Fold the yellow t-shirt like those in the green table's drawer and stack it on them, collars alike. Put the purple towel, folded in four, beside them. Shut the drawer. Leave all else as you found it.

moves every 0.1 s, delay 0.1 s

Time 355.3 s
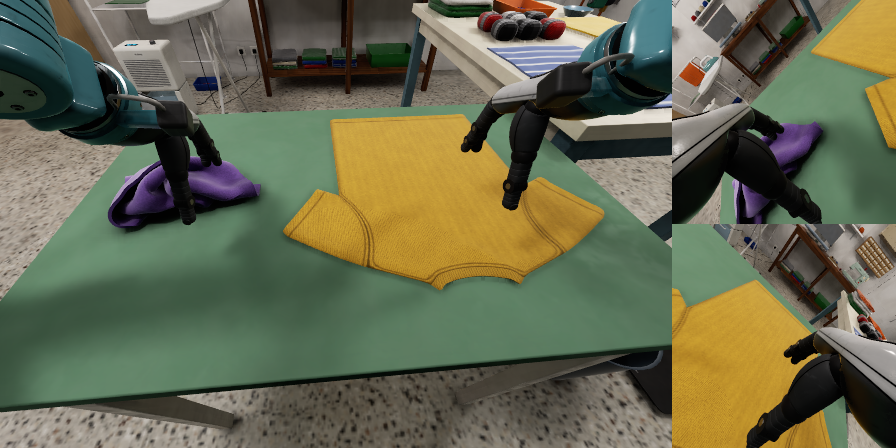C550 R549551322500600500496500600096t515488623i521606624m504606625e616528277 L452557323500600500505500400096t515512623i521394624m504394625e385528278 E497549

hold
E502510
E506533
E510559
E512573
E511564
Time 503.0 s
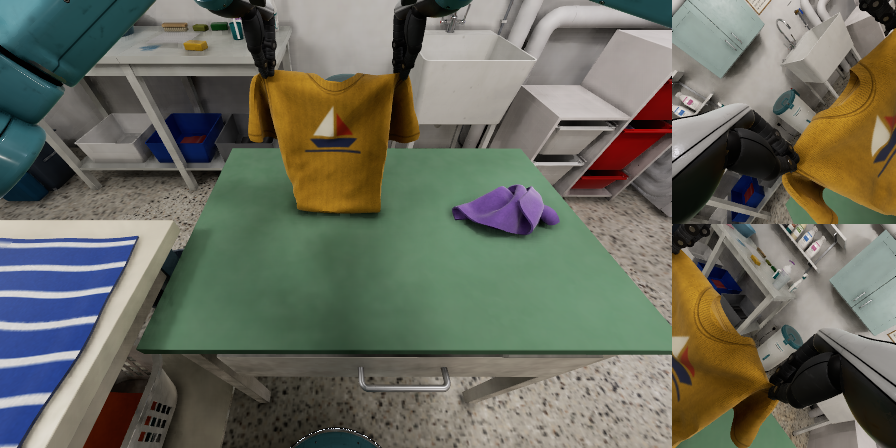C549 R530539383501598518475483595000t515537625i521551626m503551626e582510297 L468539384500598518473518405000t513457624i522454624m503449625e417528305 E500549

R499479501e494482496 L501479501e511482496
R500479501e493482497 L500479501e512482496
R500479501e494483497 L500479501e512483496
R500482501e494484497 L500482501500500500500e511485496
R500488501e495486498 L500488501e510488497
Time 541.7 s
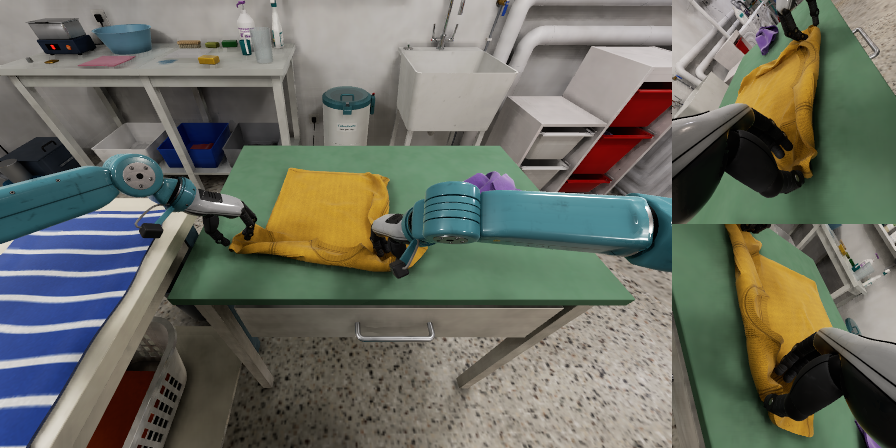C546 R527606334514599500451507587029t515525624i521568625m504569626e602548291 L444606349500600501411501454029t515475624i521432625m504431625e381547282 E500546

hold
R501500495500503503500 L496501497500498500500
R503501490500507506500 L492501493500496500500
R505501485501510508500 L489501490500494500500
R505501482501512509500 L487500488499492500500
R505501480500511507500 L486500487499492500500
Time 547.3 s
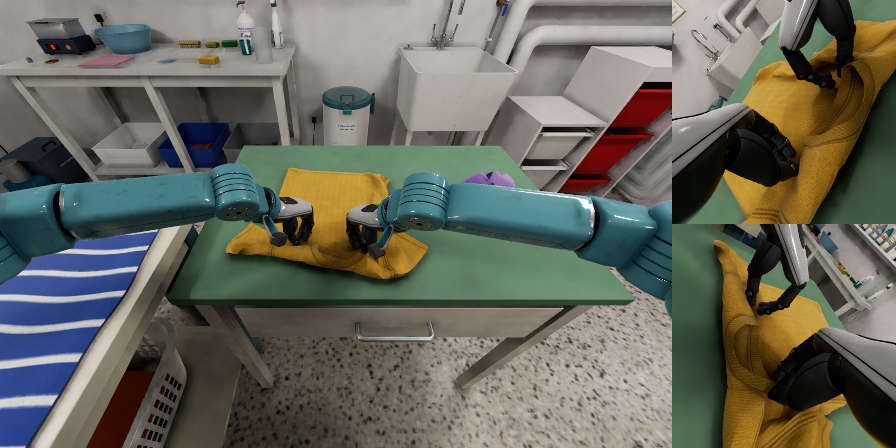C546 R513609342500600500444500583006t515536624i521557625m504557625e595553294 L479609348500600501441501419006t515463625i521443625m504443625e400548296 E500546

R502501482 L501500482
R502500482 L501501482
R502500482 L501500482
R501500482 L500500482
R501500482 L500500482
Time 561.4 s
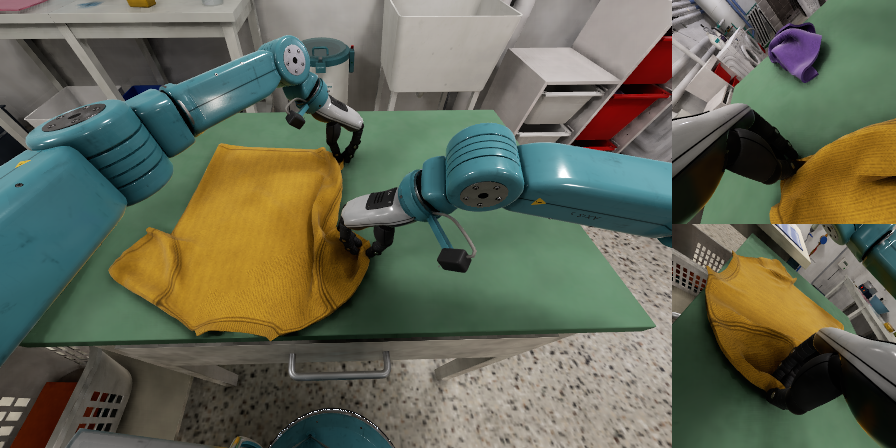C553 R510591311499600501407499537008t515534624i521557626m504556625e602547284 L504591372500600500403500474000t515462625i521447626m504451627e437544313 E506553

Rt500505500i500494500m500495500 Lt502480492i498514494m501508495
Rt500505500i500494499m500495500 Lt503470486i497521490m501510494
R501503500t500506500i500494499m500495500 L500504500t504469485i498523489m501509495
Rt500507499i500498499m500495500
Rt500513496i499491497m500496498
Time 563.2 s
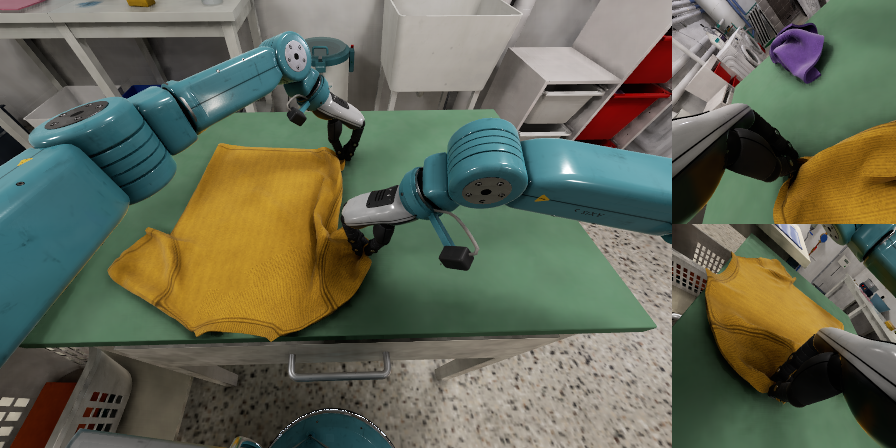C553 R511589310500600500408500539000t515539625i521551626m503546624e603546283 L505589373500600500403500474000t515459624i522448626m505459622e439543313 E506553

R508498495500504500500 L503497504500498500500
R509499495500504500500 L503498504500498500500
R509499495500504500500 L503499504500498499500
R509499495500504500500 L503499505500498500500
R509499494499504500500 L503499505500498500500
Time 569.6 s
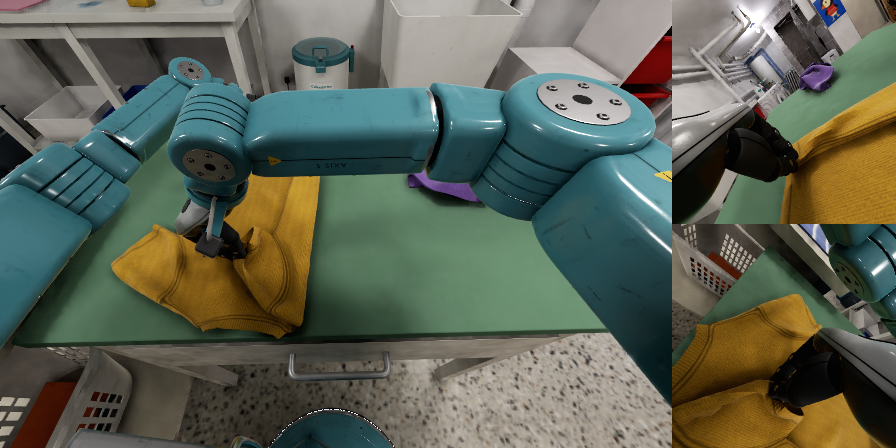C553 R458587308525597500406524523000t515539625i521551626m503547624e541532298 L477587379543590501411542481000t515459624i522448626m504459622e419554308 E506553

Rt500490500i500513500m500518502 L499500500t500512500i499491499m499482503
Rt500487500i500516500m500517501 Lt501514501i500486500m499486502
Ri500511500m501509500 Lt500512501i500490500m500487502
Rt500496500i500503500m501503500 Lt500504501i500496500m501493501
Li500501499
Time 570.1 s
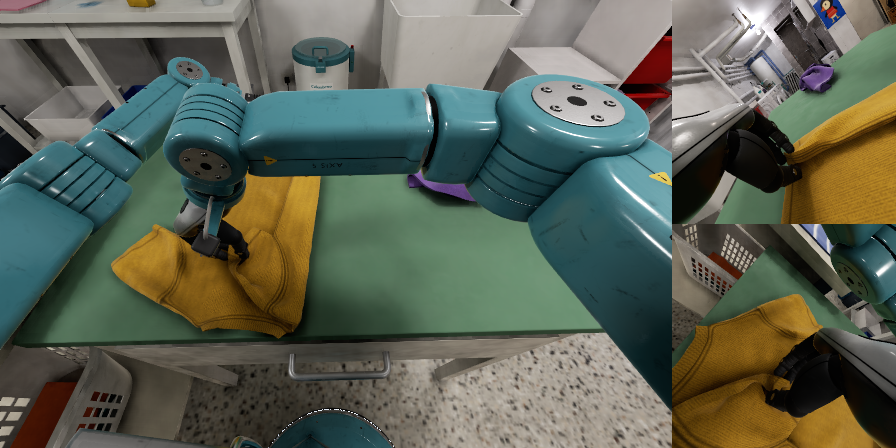C553 R458587307525597500406524523024t515528624i521567626m504566625e541532298 L476587379543590501411542481021t515472624i521434626m504438625e419554308 E506553

Rt500501500m500499500 Lt500499500i500502500
hold
R498500501500500501500 L499500500500500502500
R494500502500500503500 L496500500499498505500e494494500
R489501503500501505500 L493500501499497508500e490492499
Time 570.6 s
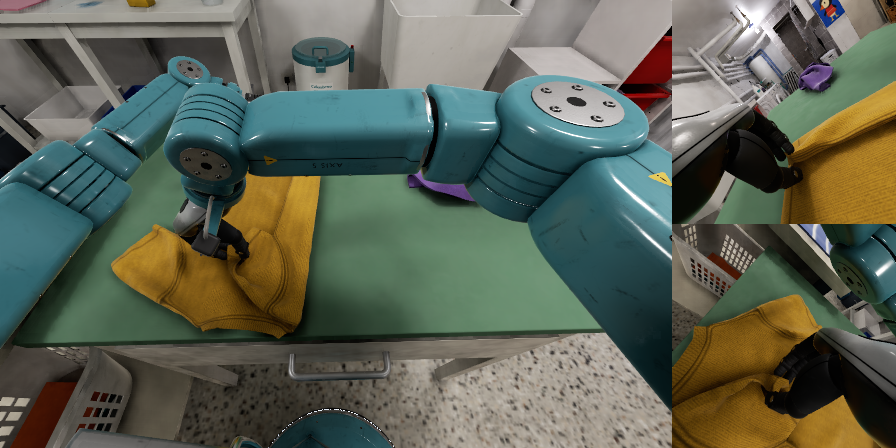C553 R456587308523597500405522523022t515528624i521565626m504565625e540533298 L475587379540592501410539480020t515471624i521436626m504436626e418553308 E506553

R486502504501502506500 L490500501498496510500e491491499
R483502505501503508500 L488500500498495512500
R482501505501503509500 L487499500498495511500
R482500505500504509500 L487500500499496509500
R483499506500504509500 L488499500499496508500
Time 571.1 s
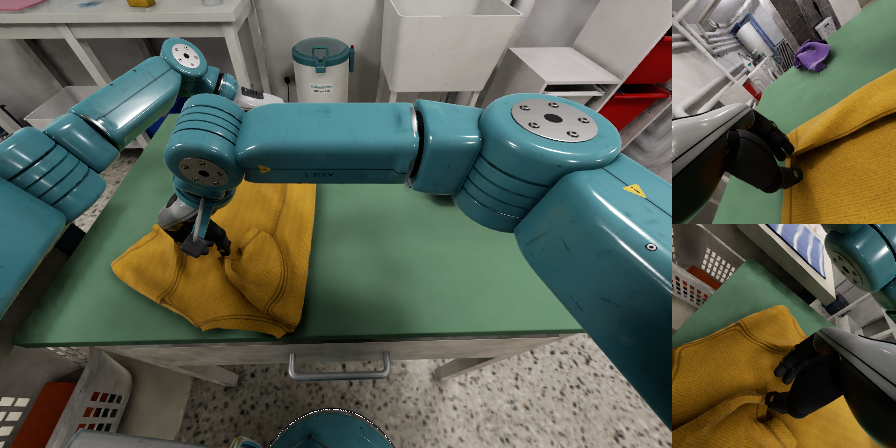C553 R447588311509600500404508528022t515528624i521565626m504565625e538536297 L469587379521598500406521472020t515471624i521436626m504436626e413549308 E506553

R485497505500504508500 L488496500499495508500
R488492502500503505500 L490489499499494507500
R492486500500501503500 L493485498499494506500
R496482499 L495482498499494505500
R499482498 L496481498499493504500
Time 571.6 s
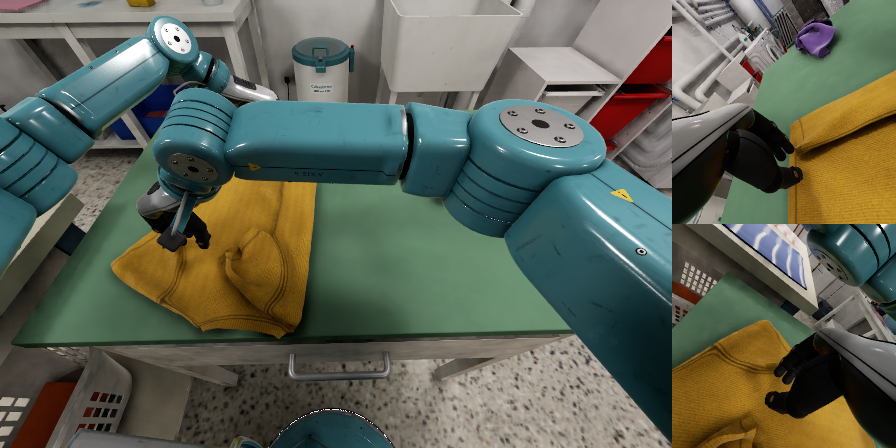C553 R441582312500600500405500532022t515528624i521565626m504565625e536536297 L463582378509600500408508461020t515471624i521436626m504436626e409543307 E506553

R499482498 L496481498499493504500
R499481498e499481499 L497481497500494504500
R500481498e501477498 L497480498500494504500
R500483498 L497482498499494504500
R499488498 L499487499499496503500
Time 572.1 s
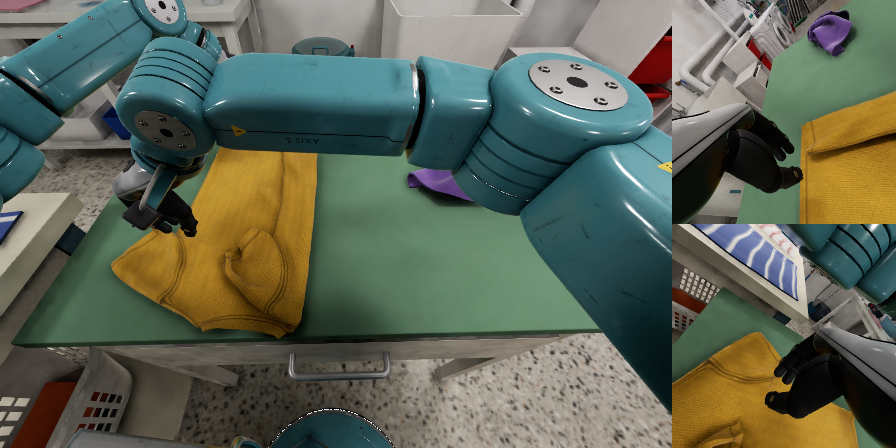C553 R441573311500600500405500532022t515528624i521565626m504565625e536527296 L461572377501600500413501450020t515471624i521436626m504436626e406537306 E506553

R499493499 L499493499500498502500
hold
L500498500
hold
hold
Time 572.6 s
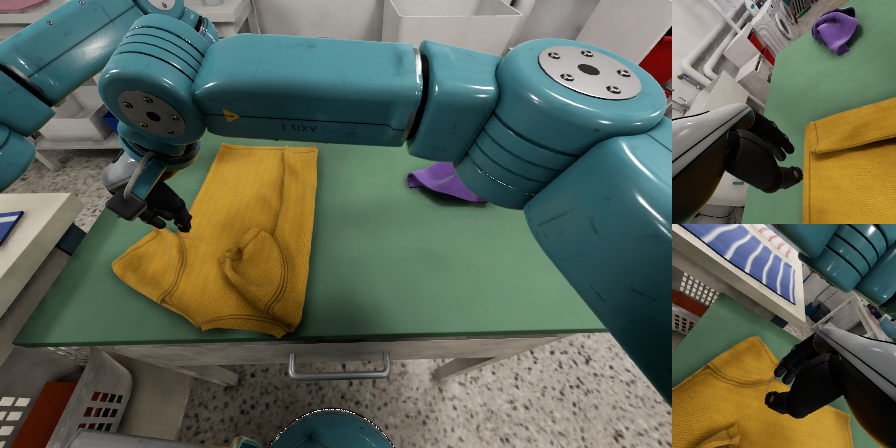C553 R440571310500600500405500532022t515528624i521565626m504565625e536526296 L461569377500600500414500449020t515471624i521436626m504436626e406535306 E506553

R500498500 L500498500
R500491500501500500500e500492497 L500491499e505504500
R500483499e500483494 L500481499e512505499
R500477499e499479492 L500476499e516500498
R500478499e499481492 L500478499e517496498
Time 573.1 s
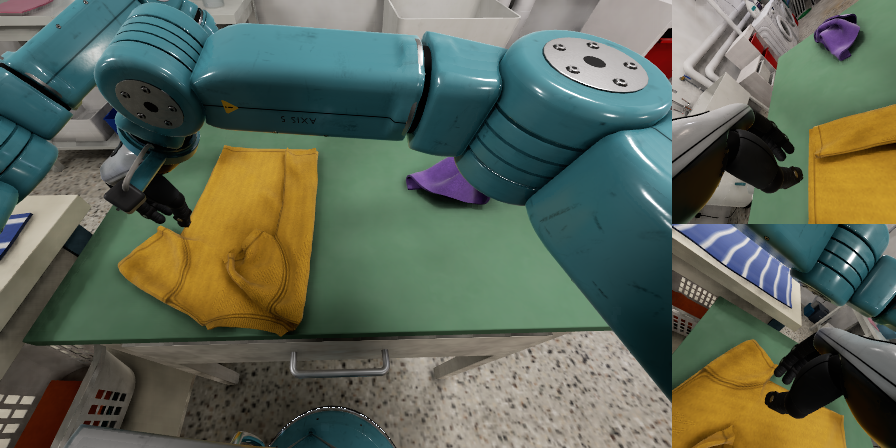C553 R441569313500600501405500532022t515528624i521565626m504565625e536525297 L461567379500600500414500449020t515471624i521436626m504436626e410541308 E506553

R500481500e499483493 L500482501e518494498
R500486501e499486493 L500488501e518494497
R500495501e499493495 L500497501e515498497
R500500501 Le508501499
R500502501499500500500
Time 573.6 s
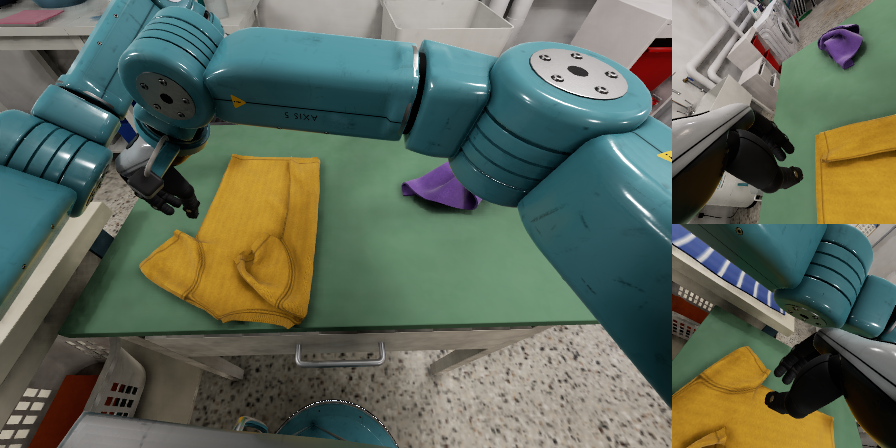C553 R441571317500600501405500532022t515528624i521565626m504565625e535528298 L462570384500600500414500449020t515471624i521436626m504436626e419547311 E506553

hold
hold
hold
hold
Le494494499
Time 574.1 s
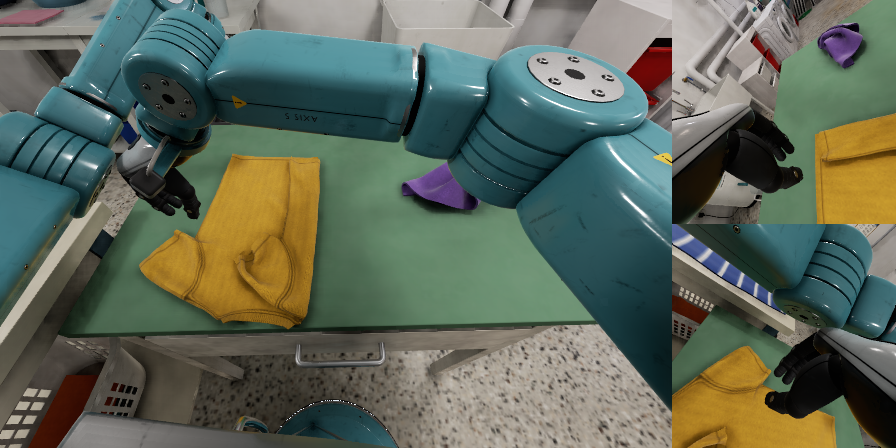C553 R441571317500600500405500532022t515528624i521565626m504565625e535528298 L461570384500600500414500449020t515471624i521436626m504436626e419547311 E506553

hold
hold
Le498497500
hold
hold
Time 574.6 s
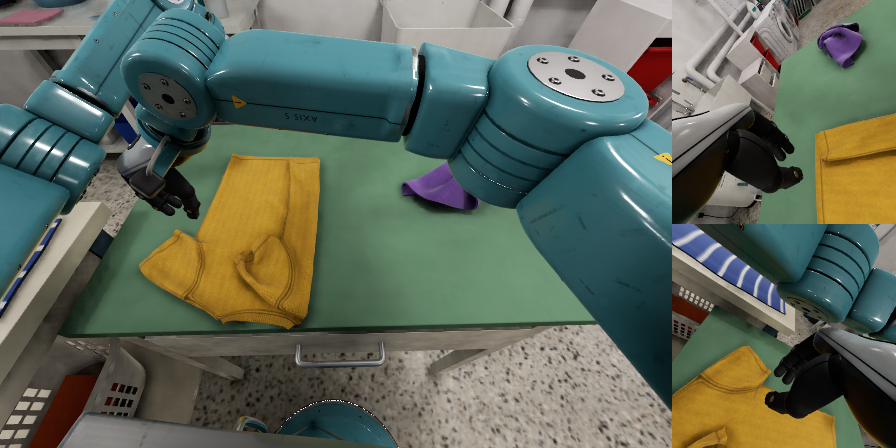C553 R441571317500600500405500532022t515528624i521565626m504565625e535528298 L461570384500600500414500449020t515471624i521436626m504436626e417545311 E506553

hold
B499502501
B500512504
B500527509
B500541513
B500549515
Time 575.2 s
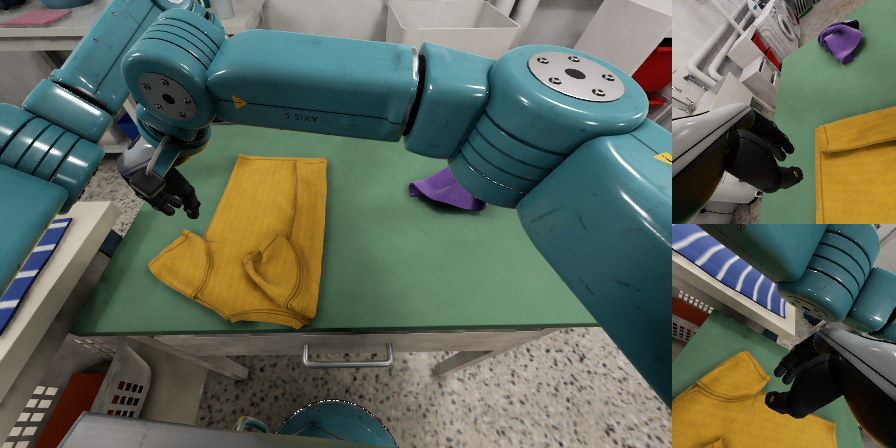C553 R441571317499600500405500532022t515528624i521565626m504565625e532528298 L461570383499600500414499449020t515471624i521436626m504436626e413545311 E506553

B500548515
B500539513
B500525509
hold
hold
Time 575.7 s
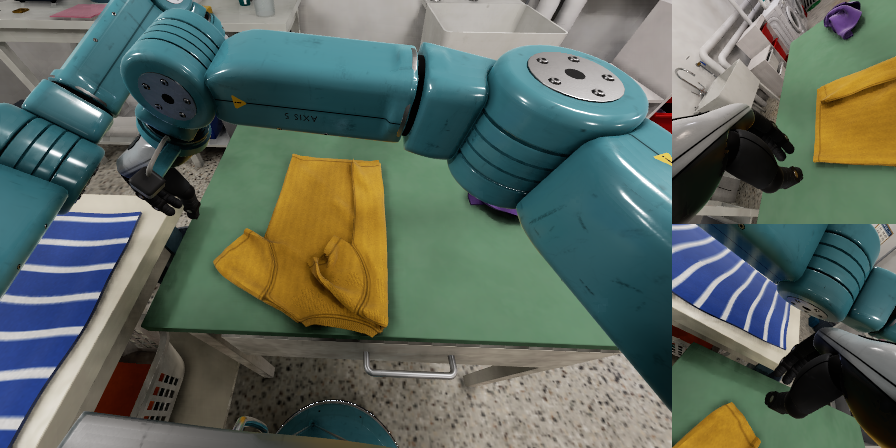C553 R441571317500600500405500532022t515528624i521565626m504565625e536528297 L462570384500600500414500449020t515471624i521436626m504436626e418545311 E506553

hold
hold
hold
L500500500
hold
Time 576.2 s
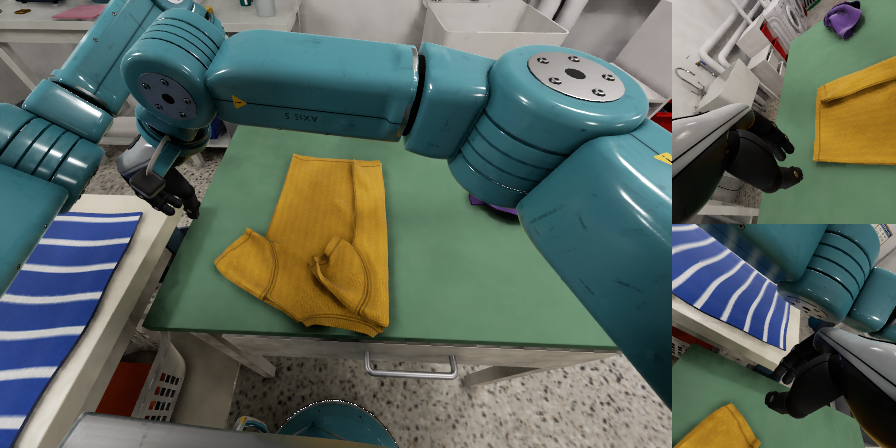C553 R441571317500600500405500532022t515528624i521565626m504565625e536528298 L461570384500600500414500449020t515471624i521436626m504436626e417545311 E506553

hold
hold
B500500495
B500500482
B500500472
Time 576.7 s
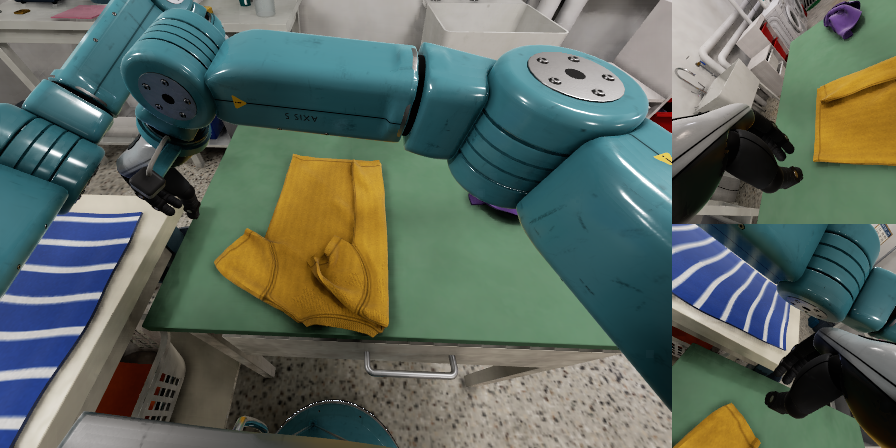C553 R441571317500600500405500532022t515528624i521565626m504565625e537528297 L462570384500600500414500449020t515471624i521436626m504436626e418545312 E506553

B500500474
B500500487
hold
hold
hold
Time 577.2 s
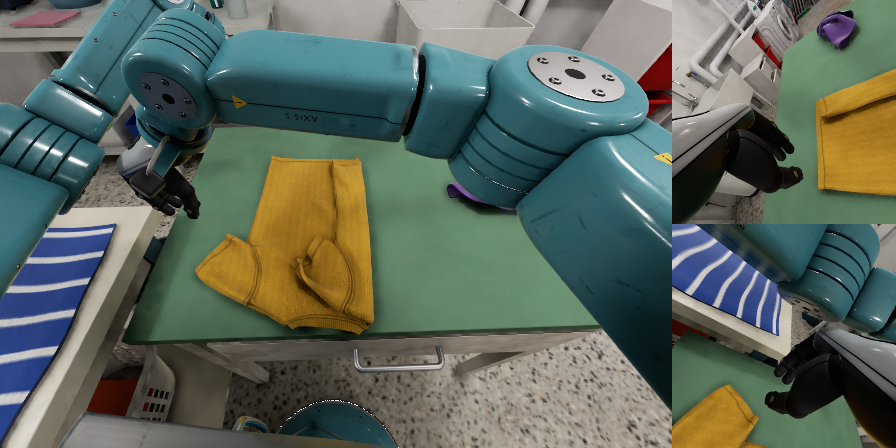C553 R441571317500600500405500532022t515528624i521565626m504565625e536528298 L462570384500600500414500449020t515471624i521436626m504436626e417545311 E506553

hold
hold
hold
R500503500 L500503500
R500510501e501510504 L500511501e498512502
R500518501499500500500e501519507 L500520501499500500500e496522505
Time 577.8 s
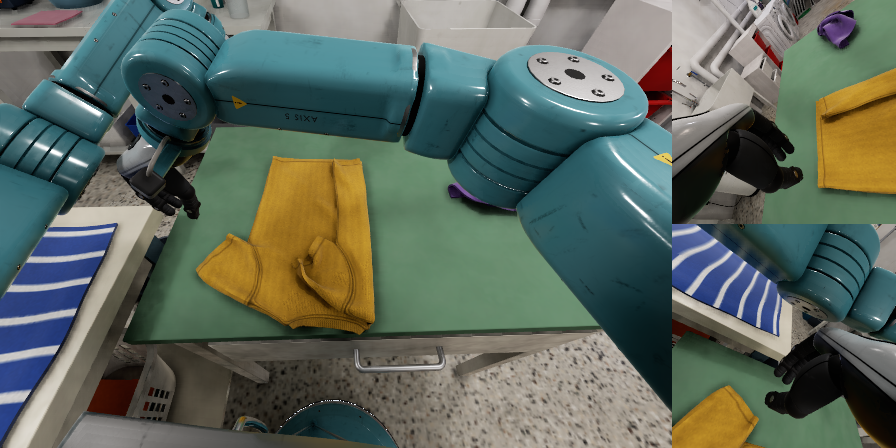C553 R441572317500600500405500532022t515528624i521565626m504565625e535529298 L462570383500600500414500449020t515471624i521436626m504436626e416546311 E506553

R500522502e502522509 L500524502e494527506
R500518501e502518508 L500517501e493524505
R500510498501500500500e501512505 L500508498501500500500e494516503
Re500504502 L500500498
R500499499
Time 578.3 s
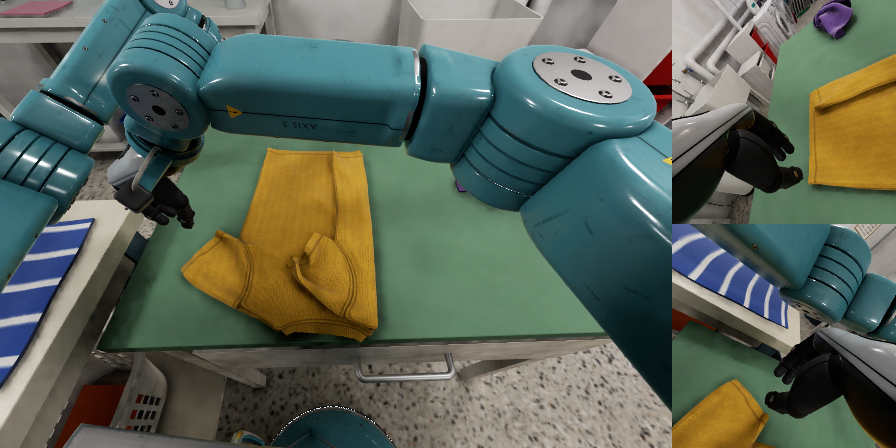C553 R441570312500600500405500532022t515528624i521565626m504565625e536527296 L461569379500600500414500449020t515471624i521436626m504436626e413547308 E506553

hold
hold
hold
hold
Le495492499
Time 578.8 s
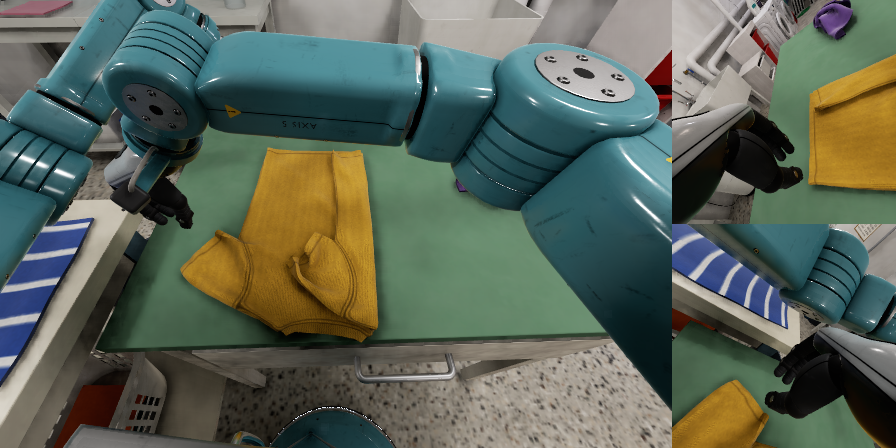C553 R441570312500600500405500532022t515528624i521565626m504565625e536527296 L461569379500600500414500449020t515471624i521436626m504436626e413547308 E506553

Le491486498
Le490485497
Le492487498
Le493486498
hold
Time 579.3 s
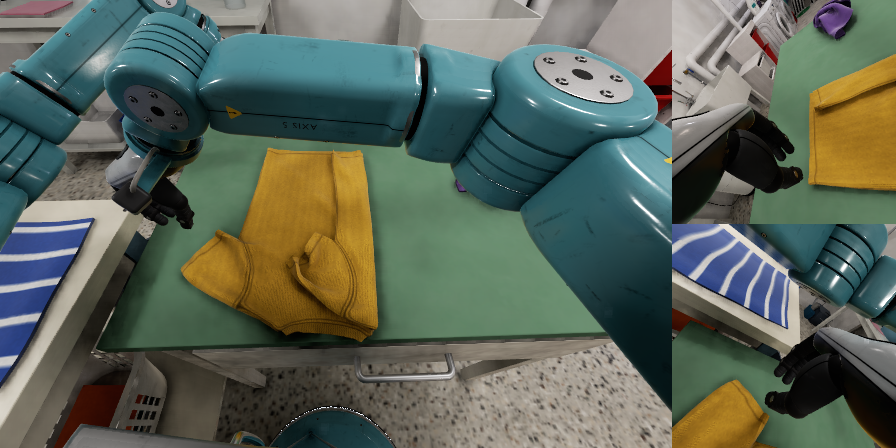C553 R441571312500600500405500532022t515528624i521565626m504565625e536527296 L461569379500600500414499449020t515471624i521436626m504436626e409539307 E506553

Le497494499
hold
hold
hold
R499505498500501500500t500498500i500502500m500502500 L499506501500503500500t500502500i500498500m500498500
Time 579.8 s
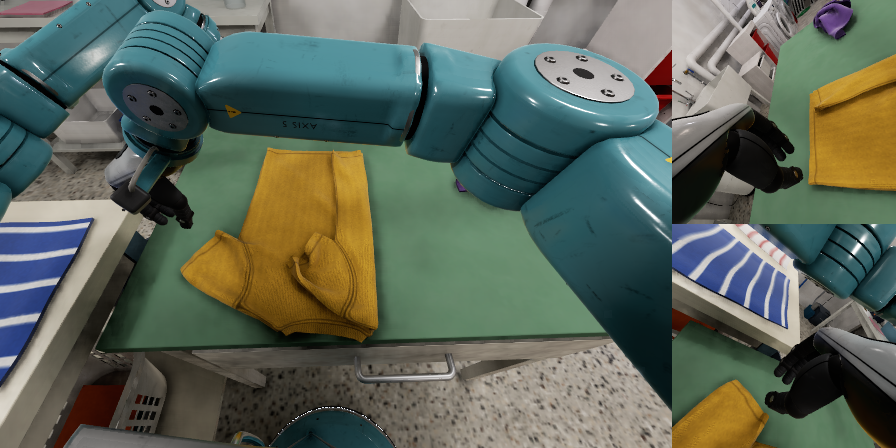C553 R441570312500600500405500532022t515528624i521565626m504565625e536527296 L461569379500600500414500449020t515471624i521436626m504436626e408538307 E506553

R499512496500503500500 L498513502500507500500
R498517494500504500500 L497519503500511500500
R498519494501504500500 L496521503500512499500
R498521493501504500500 L497523503500511500500
R498522495500504500500 L497523503500510500500
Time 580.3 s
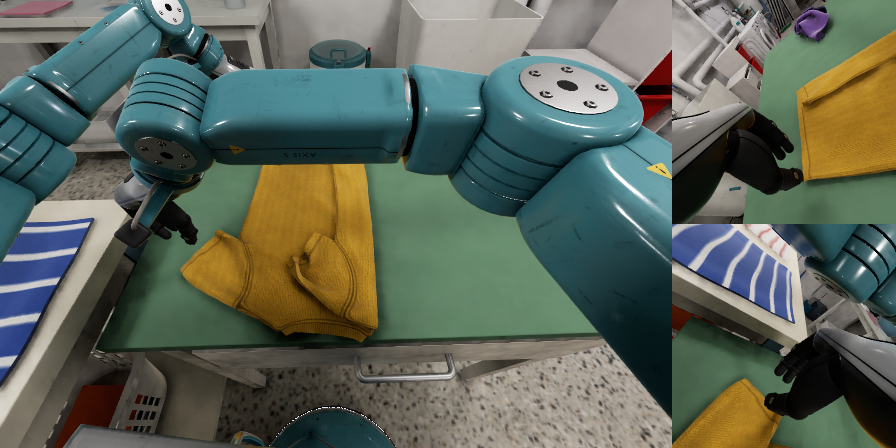C553 R440579309500600500408500538026t515526624i521567626m504567625e535530297 L459579380500600500406500465024t515473625i521434626m504434626e413542309 E506553

R499523497 L499524502500506500500
R500522499e499516500 L499523501
R500518499e500518500 L500518500
R500512500e500515500 L500511500
R500506500e500508500 L500507500
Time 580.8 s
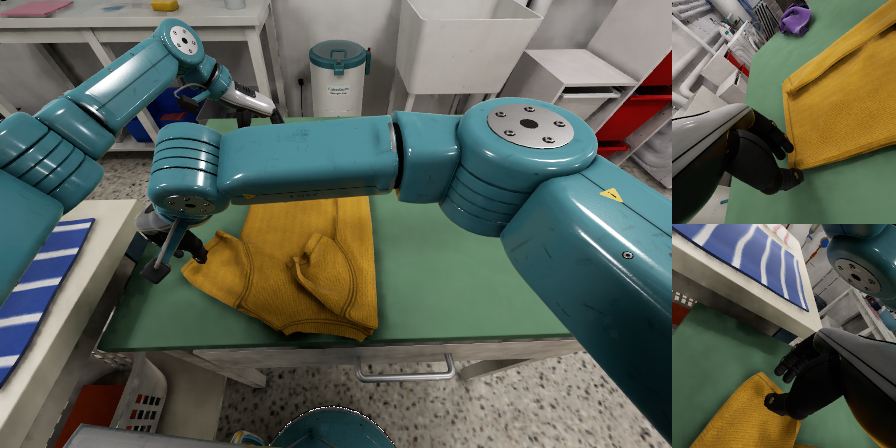C553 R439590308500600500408500540026t515526624i521567626m504567625e535538297 L459589381500600500405500470024t515473625i521434626m504434626e415546309 E506553

hold
hold
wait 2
R500503500 L500502500
R500505500 L500505500
R500506500 L500507500
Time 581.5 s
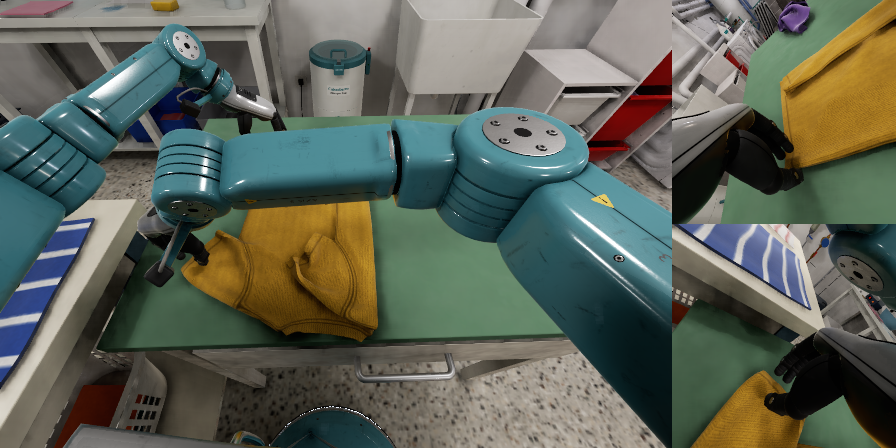C553 R439591308500600500408500540026t515526624i521567626m504567625e535539297 L459591381500600500405500470024t515473625i521434626m504434626e415547309 E506553

R500506500 L500506500
R500506500 L500505500
R500504500 L500504500
R500503500 L500504500
R500503500 L500503500
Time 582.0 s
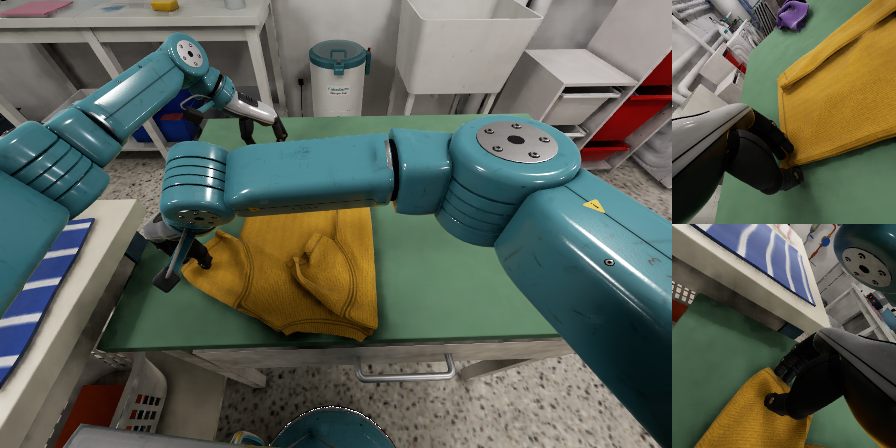C553 R439594308500600500408500540026t515526624i521567626m504567625e535540297 L459594381500600500405500470024t515473625i521434626m504434626e416548309 E506553

R500503500 L500503500
R500503500 L500504500
R500504500
L499504500
Li500499500
R500503501 Lm499498500
L499504500
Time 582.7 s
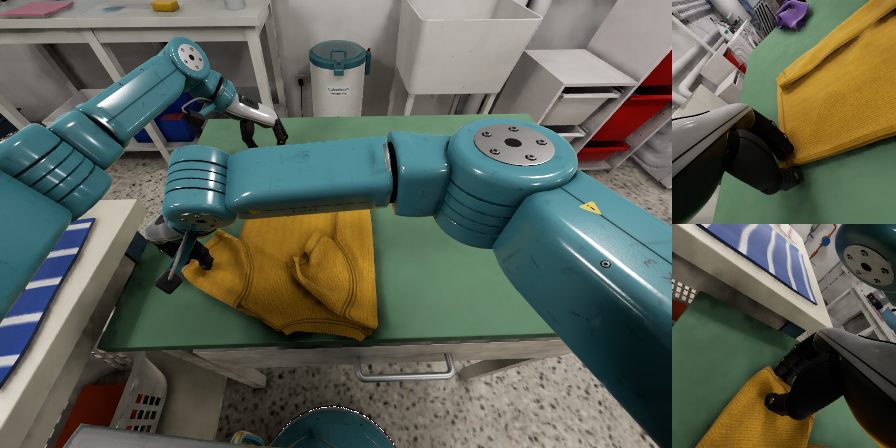C553 R439595308500600500408500540026t515526624i521567626m504567625e534540297 L459594381501600500405501470024t515473624i521434625m504434625e416549309 E506553

Rm499501500
Rt501500501 L499504500i500498500
hold
R500503500 Lm500498501
Rt501499500 Li501498501
Rt501503500i500496500m501497500 Lt500497500i501500501m501501501
R501503500t500506500i500494500m501495500 L500504501t500495500i500503501m500503501
R503503499i500494500 L502504501t500495500i500504500m500504500
R503503499t500506500i500494500m500495500 L502504501t500495500i500505500m500505500
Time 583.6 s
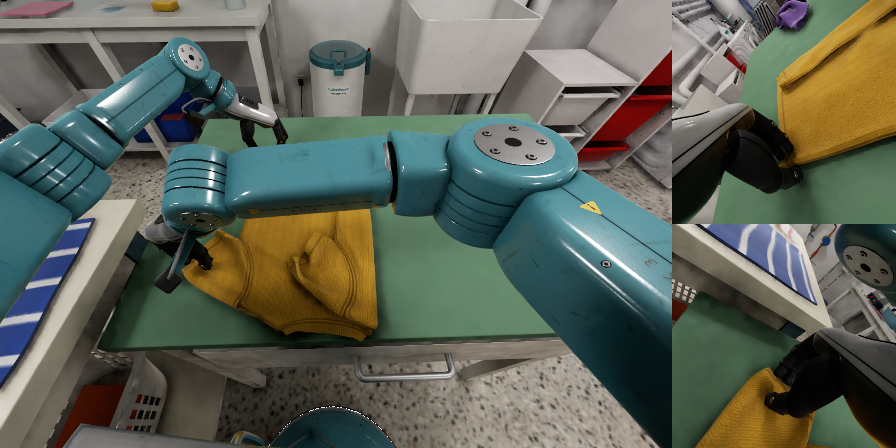C553 R440594308500600500408500540020t515529625i521563626m504564625e535540297 L460594381501600500405501470019t515470624i521436625m504436625e416549309 E506553

R503503500t501506500i500494500m500495500 L502504501t500495500i500505500m500504500
R503503500t501506500i500493500m500495500 L502504501t500495500i500504500m500504501
R503503500t501506499i500493499m500495500 L502504501t500495500i500505500m500504501
R502503500t500507499i500493499m500495500 L501504501t500495500i500505500m500504500
R502503500i500494499m500495500 L501505501t500495500i500504500m500505500
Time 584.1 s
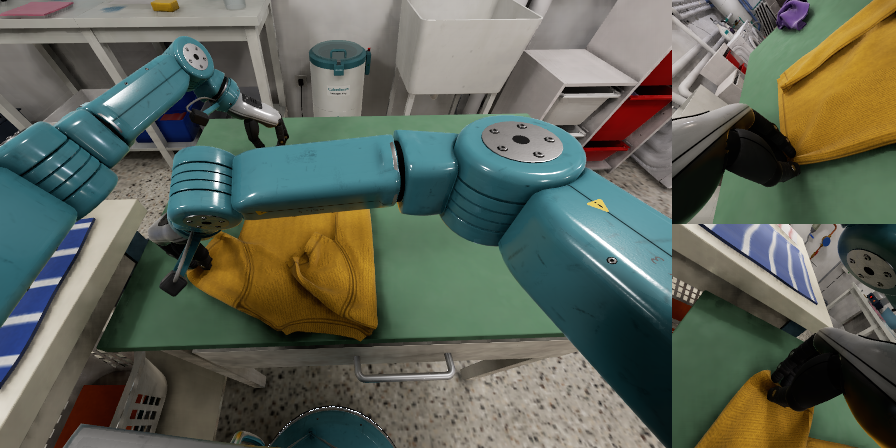C553 R441594307500600500408500540005t515536625i521554626m504557625e536540297 L461594382501600500405501470004t515463625i521444625m504443625e418549310 E506553

Rt500505500i500494499m500495500 L500504500t500495500i500505500m500505500
Rt501500500m500494500 Lt500493500i500505500
Ri500496499m500494500 Li500506499m500505500
Ri499498499m500493499 Lt500497498i500507498m500506499
R501504500t501515496i498491497m500497497 Lt501489497i499508497m500504499
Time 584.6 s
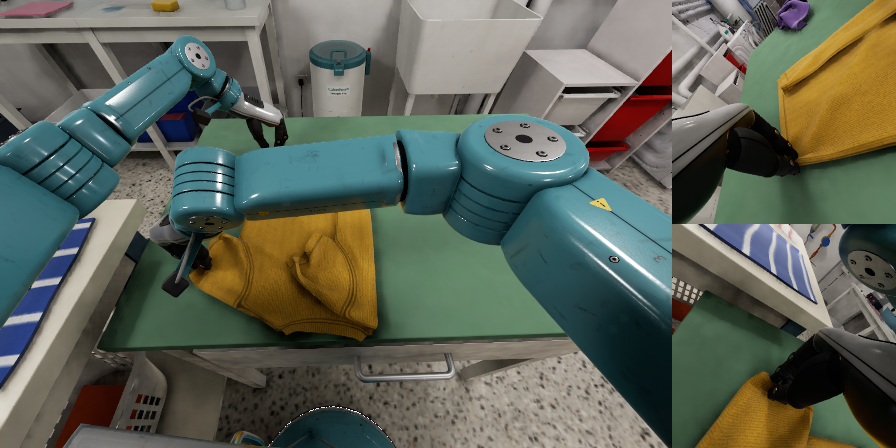C553 R441594307500600500408500540000t515536625i522551626m504551626e537540297 L462594382501600500405501470000t514462626i522447626m504448626e418549310 E506553

Rt503526490i498485493m500494495 Lt502476492i498515494m501507497
Rt504534485i498480490m501492494 Lt504465487i497520491m501509495
Lt505462484i497523489m501510494
hold
Lm501511494
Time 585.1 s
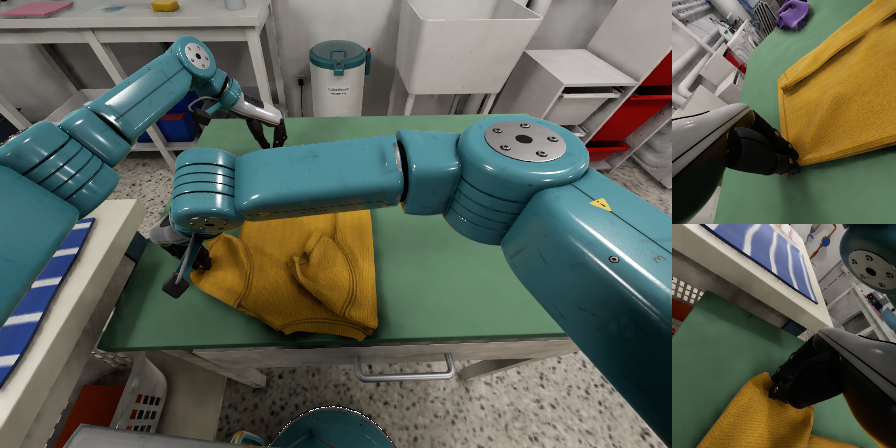C553 R442594307500600500408500540000t515538625i521551626m505551625e537540297 L462594382501600500405501470000t514461626i522449626m504450625e418549310 E506553

R501502501
R503498501 L499502500
R505492501 L500500500
R507484501 L502496501
R509480501 L503493500
R510479501 L503491500
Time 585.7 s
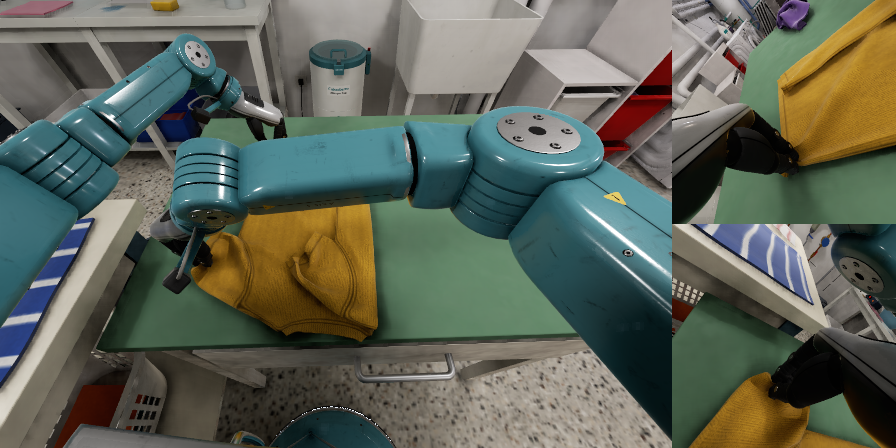C553 R444590307500600500408500540000t515538625i521551626m505551625e540537298 L462593382500600500405500470000t514460626i522449626m503450626e418548310 E506553

R510479500 L503491500
R512480500 L505491500
R514481500 L506492500500500501500
R517483501500500503500 L507494500
R519485501500499506500 L507496500500500501500
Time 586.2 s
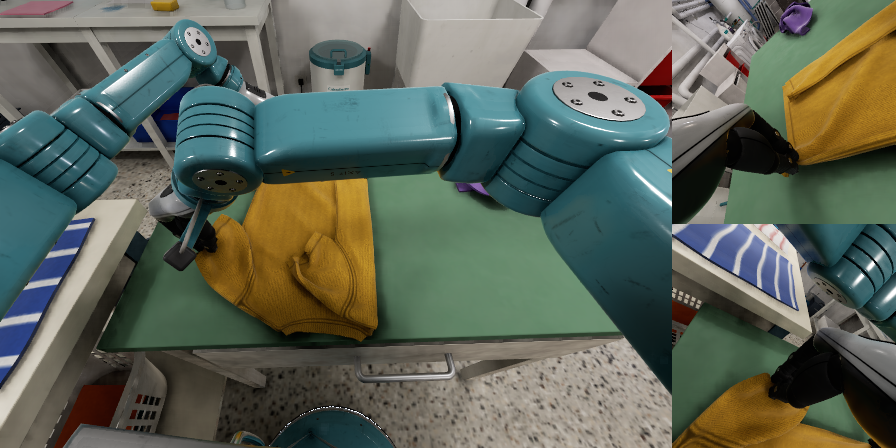C553 R451579307499600500408499540000t515538625i521551626m505551625e548531299 L465588381499600500405499470000t513460626i522451625m503450626e420546310 E506553

R521487500500498507500 L507496500500500502500t506464484
R522488500500498507500 L507496500
R522489500499498507500 L508496500500500501500
R522491501499499506500 L508497500500500501500
R522492501500499507500 L508498500500500502500
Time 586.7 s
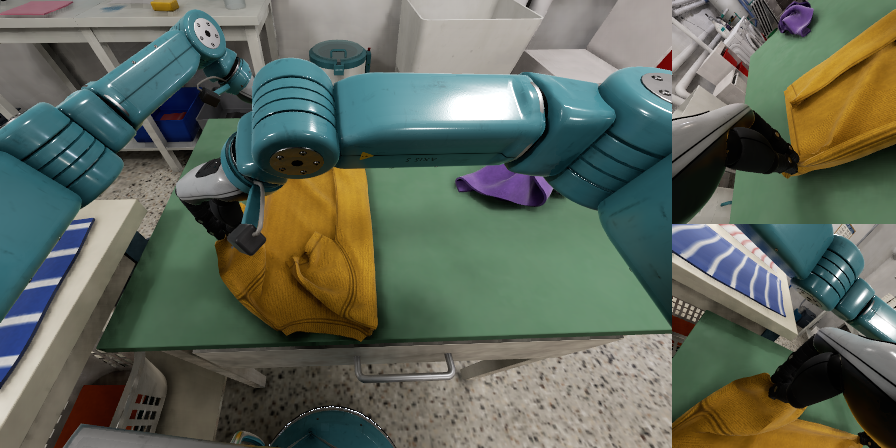C553 R462572307486599500408487537000t515538625i521551626m505551625e565533300 L469586381497600500405497470000t513459626i522453625m503449626e422544311 E506553

R523494500500498507500 L508499500
R524497500499498506500 L509499501500501502500
R524501500499498506500 L509500500
R524505500500499506500 L509501500500501502500
R523509500500499505500 L508502500
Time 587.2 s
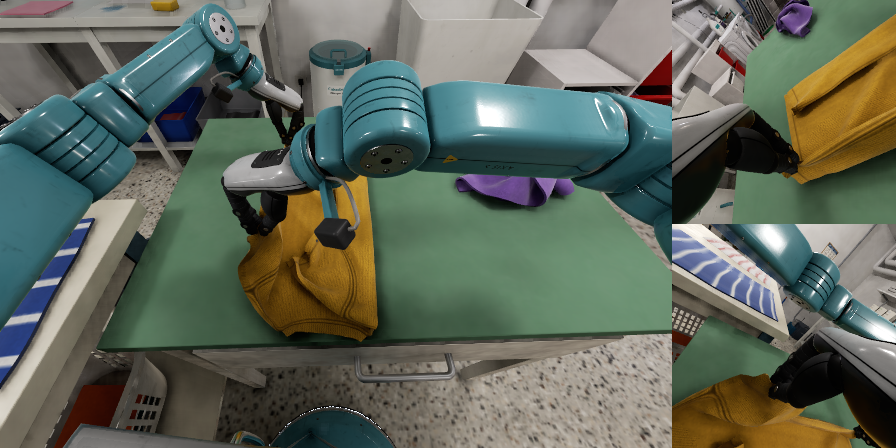C553 R474570307474596500410475535000t515538625i521551626m505551625e583539296 L473586381494600500404494471000t513459626i522453625m503449626e427543312 E506553

R522511500500499504500t504531486 L508502500500501502500
R521513500500499504500 L507504500500501502500
R520513500500499504500 L507504500500501502500
R520514500500499504500 L507504500499501501500
R520514500500498504500 L507504500499502501500
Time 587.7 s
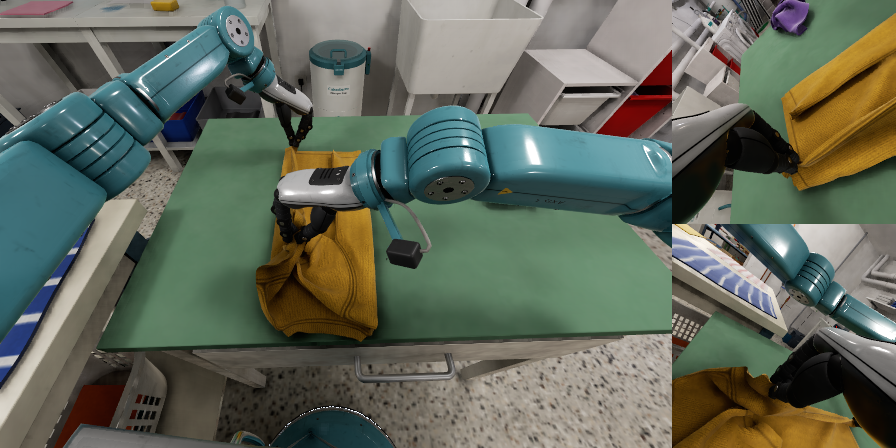C553 R485576307466594500411467533000t515538625i521551626m505551625e596546288 L477587381490600500404490473000t513459626i522453625m503449626e432542313 E506553

R520515500500498504500 L508504500500502502500
R519516500500499505500 L508505500
R516516499500499505500e518501486 L507505500500501501500
R510514497500497503500e511471497 L506504500500501501500
R508510499500498503500e502443505 L505503500500501501500
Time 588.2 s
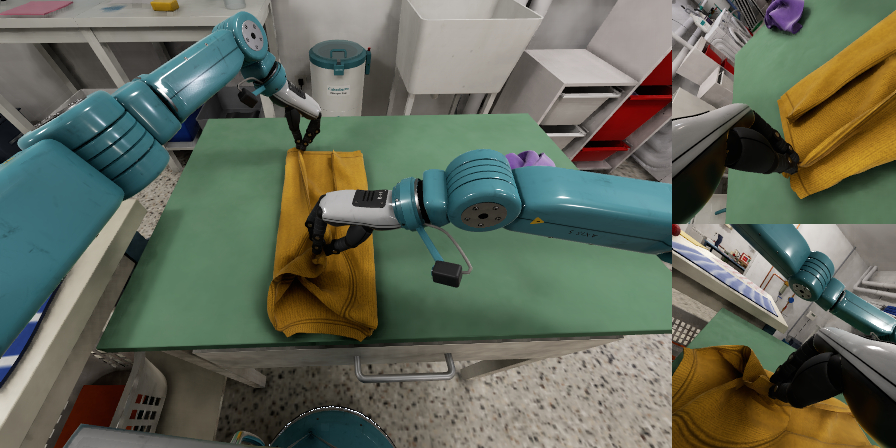C553 R495584306458591499414460530000t515538625i521551626m505551625e606545282 L481590381488599500404488476000t513459626i522453625m503449626e437542313 E506553

R506509500500499503500e489428509 L503503500500501501500
R510509502500500502500e479429506 L503503500500501501500
R513509503500501501500 L503503500500501501500
R511507501 L503502500
R505504500
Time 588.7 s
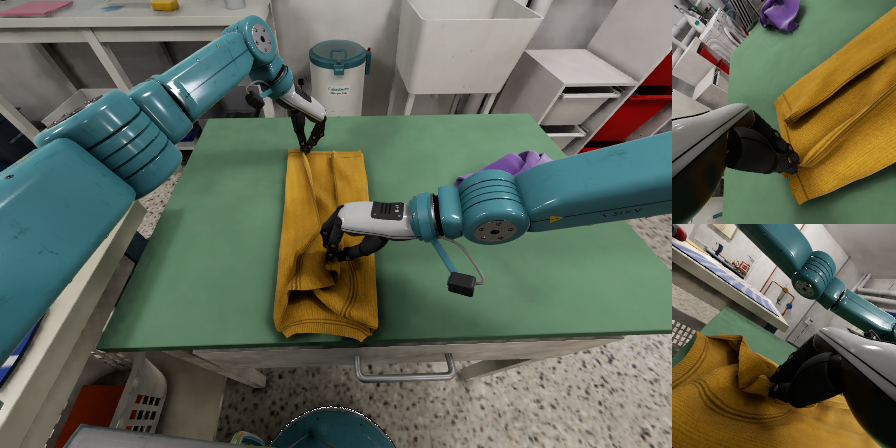C553 R500588307454589499415456529000t515538625i521551626m505551625e601518284 L483591381486599500404486477000t513459626i522453625m503449626e441542313 E506553

hold
hold
hold
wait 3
R500500500500500501500
hold
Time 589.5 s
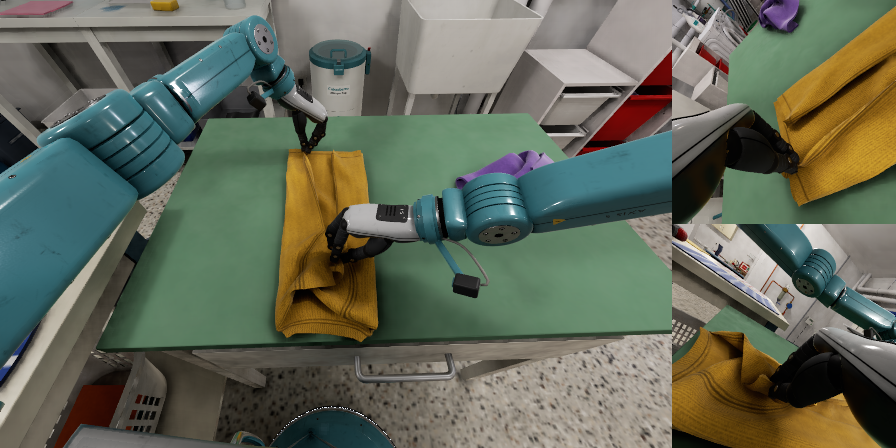C553 R500589307454589499415456529000t515538625i521551626m505551625e600518284 L483591381486599500404486477000t513459626i522453625m503449626e440542313 E506553

hold
hold
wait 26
R495496499500500498500e503507500
R489492499500500496500e507521500
R485488499500500494500e505528502
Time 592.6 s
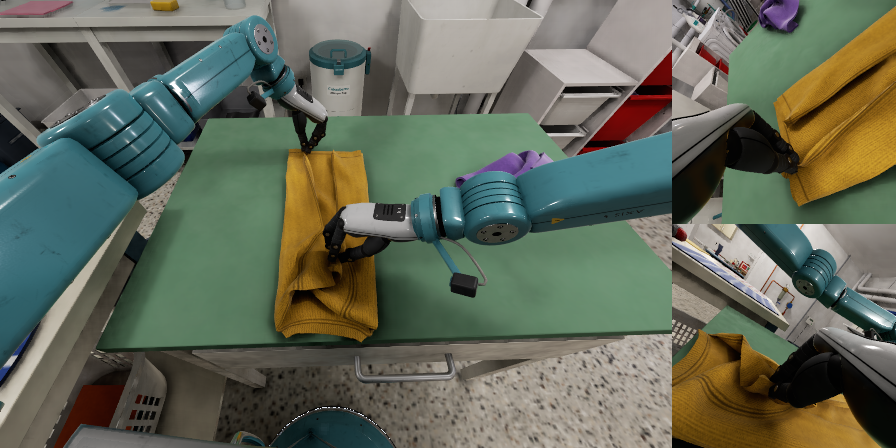C553 R498587306456590499414458529000t515538625i521551626m505551625e602522284 L483591381486599500404486477000t513459626i522453625m503449626e440542313 E506553

R482485500500501493500e496515506
R481483501500502493500
R480483500500502493500
R479484500500501492500 L500501500
R478486500500501492500
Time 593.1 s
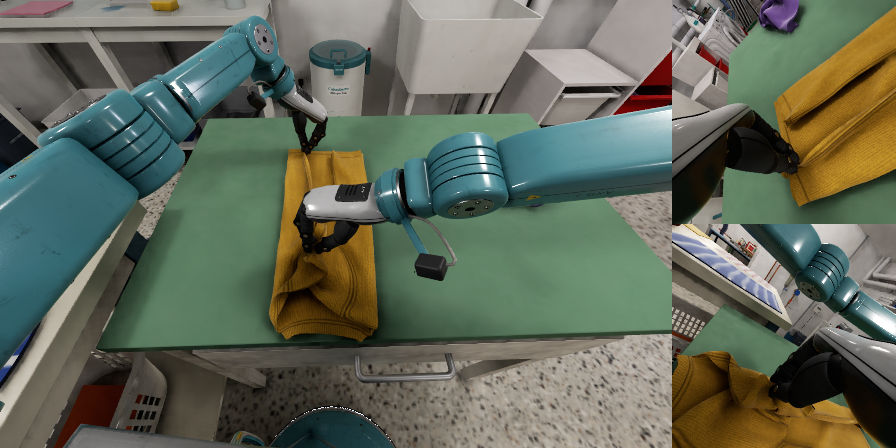C553 R488579307469595499410471531000t515538625i521551626m505550625e594522289 L483591381486599500404486477000t513459626i522453625m503449626e441542313 E506553

R477488500500501493500
R477490499501500493500
R476492499501500492500
R475493500501500492500
R475494500500500492500
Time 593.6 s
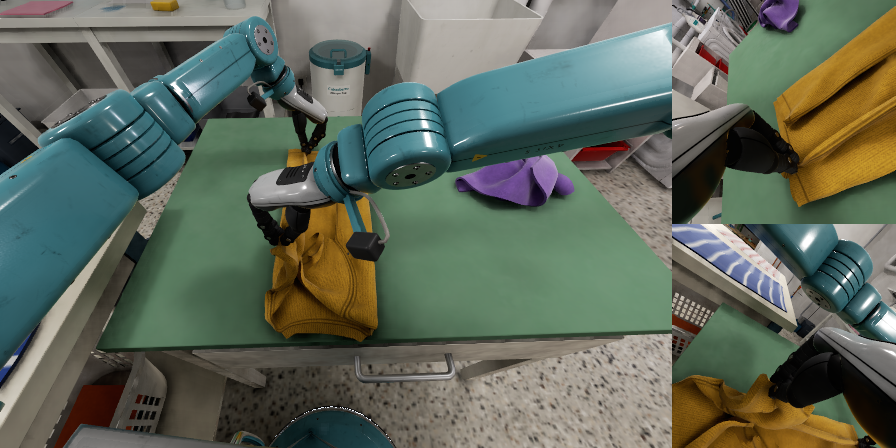C553 R476574307483599500407484532000t515538625i521551626m505550625e577513294 L483591381486599500404486477000t513459626i522453625m503449626e441542313 E506553

R475494499500500492500
R475494498501500491500
R479495499501500492500
R495499499501498498500
R512503499500496505500
